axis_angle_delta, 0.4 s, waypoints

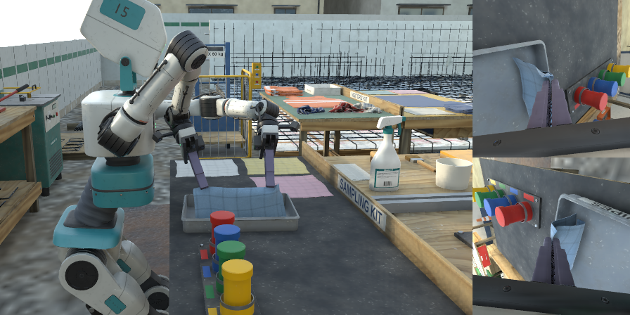R 285 -250 122, 25 -68 -69, 6 73 -68, 2. L 478 -266 122, -9 -68 -73, -6 -73 68, 3. Base. Camera 180 -1650 558, 14 96 -24, 99 -14 0

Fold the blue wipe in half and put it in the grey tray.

right position: 0.2 2.0 -1.5; rotation: 0.99 -0.06 -0.13 3.5; gripper: 0.0
left position: 0.2 2.0 -1.5; rotation: 1.00 0.06 -0.08 3.6; gripper: 0.6
base: 0.0 0.0 0.0
